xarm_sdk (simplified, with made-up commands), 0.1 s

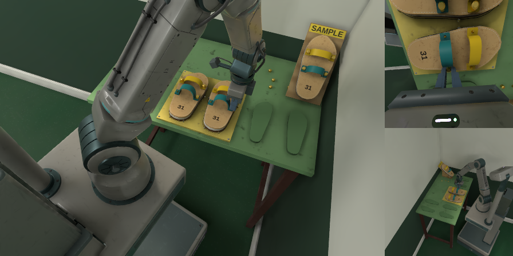R 457 -124 54, 0 0 -100, 98 21 0, 11. Base. Camera -94 -294 700, 50 29 -82, 55 -84 3
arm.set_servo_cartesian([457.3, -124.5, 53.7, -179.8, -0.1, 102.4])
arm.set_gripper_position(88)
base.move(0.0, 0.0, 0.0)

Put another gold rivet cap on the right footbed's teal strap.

arm.set_servo_cartesian([457.3, -124.5, 50.3, -180.1, 0.1, 102.6])
arm.set_gripper_position(0)
